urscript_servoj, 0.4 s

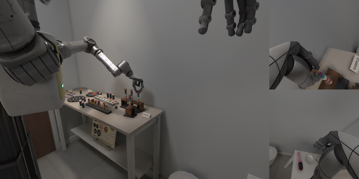R joints 25 126 -6 120 111 -59 34, 499 -453 1338, 0 0 -100, 100 0 0, 104, tips 9 -10 133, 25 112 135, 7 113 135, -11 113 131. L joints 82 74 -110 116 35 -39 86, 645 299 970, -1 1 -100, -99 13 1, 8, tips 17 -39 133, 25 -63 134, 6 -64 135, -11 -46 61. Torso joints 783. Base. Camera 169 -697 1298, 39 88 -27, 91 -42 -2
servoj([0.4447, 2.1949, -0.0991, 2.0952, 1.9396, -1.0234, 0.5858]) # right
rq_move(0) # right
set_thumb([0.009, -0.010, 0.133]) # right
set_index([0.025, 0.112, 0.135]) # right
set_middle([0.007, 0.113, 0.135]) # right
set_ring([-0.011, 0.113, 0.131]) # right
servoj([1.4387, 1.2895, -1.9270, 2.0248, 0.6145, -0.6822, 1.4935]) # left
rq_move(236) # left
set_thumb([0.017, -0.039, 0.133]) # left
set_index([0.025, -0.063, 0.134]) # left
set_middle([0.006, -0.064, 0.135]) # left
set_ring([-0.011, -0.046, 0.061]) # left
set_torso([0.783])
set_base([0.000, 0.000, 0.0000])

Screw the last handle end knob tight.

servoj([0.4459, 2.1960, -0.0983, 2.0954, 1.9404, -1.0251, 0.5861]) # right
servoj([1.5182, 1.3068, -2.0350, 1.9606, 0.7730, -0.3681, 1.0862]) # left
rq_move(237) # left
set_index([0.024, -0.064, 0.134]) # left
set_ring([-0.011, -0.045, 0.060]) # left
